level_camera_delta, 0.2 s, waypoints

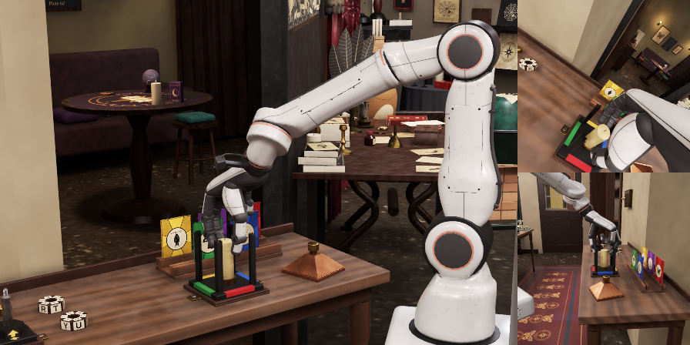R -78 552 1732, -3 100 -4, -56 1 83, 53, tips 21 29 176, 33 104 178, 9 104 178, -14 57 94, -30 56 85. Camera 664, 0 22 97, 100 1 0

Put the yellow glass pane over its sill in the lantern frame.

R500488500500500500496t500503500i500497500m500497500r500500500l500500500
